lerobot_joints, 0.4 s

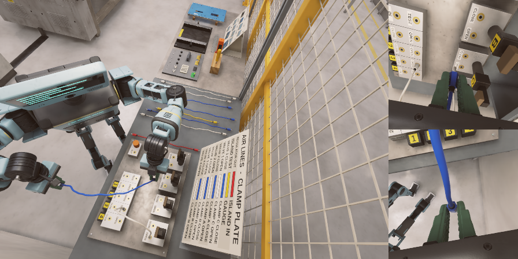R joints 143 48 -85 116 110 -97 21, 441 -193 209, 9 8 -99, 76 -65 2, 14. L joints 142 34 -94 83 104 -82 6, 611 159 217, 24 -22 -95, 69 73 0, 15. Torso joints 354. Base. Camera 866 103 1062, -39 35 -85, 52 85 11
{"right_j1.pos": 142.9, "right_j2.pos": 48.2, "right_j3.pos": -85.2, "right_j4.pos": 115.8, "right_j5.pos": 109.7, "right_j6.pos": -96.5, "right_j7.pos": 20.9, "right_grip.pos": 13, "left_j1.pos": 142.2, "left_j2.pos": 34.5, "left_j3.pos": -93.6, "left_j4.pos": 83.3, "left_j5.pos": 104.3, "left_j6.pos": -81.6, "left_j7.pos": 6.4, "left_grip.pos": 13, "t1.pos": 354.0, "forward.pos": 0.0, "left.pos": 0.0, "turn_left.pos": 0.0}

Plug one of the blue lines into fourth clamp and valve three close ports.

{"right_j1.pos": 139.1, "right_j2.pos": 50.8, "right_j3.pos": -85.7, "right_j4.pos": 113.5, "right_j5.pos": 104.9, "right_j6.pos": -92.2, "right_j7.pos": 14.5, "right_grip.pos": 0, "left_j1.pos": 140.0, "left_j2.pos": 18.0, "left_j3.pos": -101.8, "left_j4.pos": 72.9, "left_j5.pos": 84.1, "left_j6.pos": -66.8, "left_j7.pos": 49.4, "left_grip.pos": 0, "t1.pos": 354.2, "forward.pos": -0.1, "left.pos": 0.1, "turn_left.pos": 0.0}
